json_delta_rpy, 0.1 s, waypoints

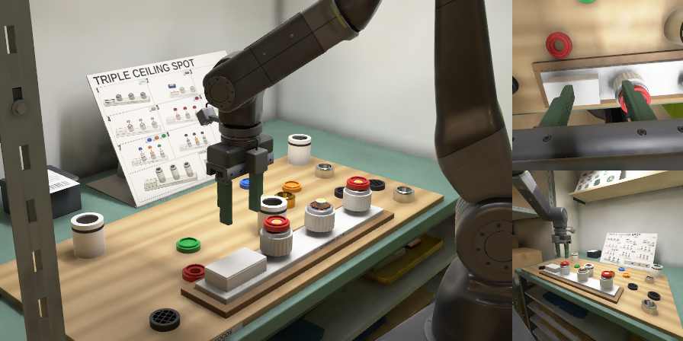R 433 144 129, 0 -1 -100, 9 -100 1, 59. Base. Camera -293 792 574, 68 -64 -36, -68 -73 1

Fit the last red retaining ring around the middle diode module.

{"arm": {"position": {"x": 31.3, "y": 61.6, "z": -43.8}, "rotation": {"roll": 0.4, "pitch": -0.3, "yaw": 0.5}}, "base": {"forward": -0.2, "left": 0.0, "turn_left": 0.0}}
